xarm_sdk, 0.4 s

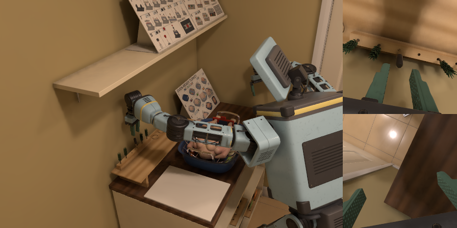R 592 -204 226, -27 -10 -96, 21 96 -16, 110. L 512 674 227, 9 6 -99, -64 77 -1, 32. Base. Camera -855 936 1097, 82 -29 -49, -36 -93 -7
right.set_servo_cartesian([592.5, -203.8, 225.7, -170.7, -14.0, 165.3])
right.set_gripper_position(850)
left.set_servo_cartesian([512.0, 673.8, 226.9, -179.2, 6.0, -140.0])
left.set_gripper_position(246)
base.move(0.0, 0.0, 0.0)

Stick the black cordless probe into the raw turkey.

right.set_servo_cartesian([592.6, -203.7, 225.6, -170.7, -14.0, 165.2])
left.set_servo_cartesian([518.8, 679.9, 180.6, -179.2, 6.0, -140.0])
base.move(-0.1, -0.1, 0.0)
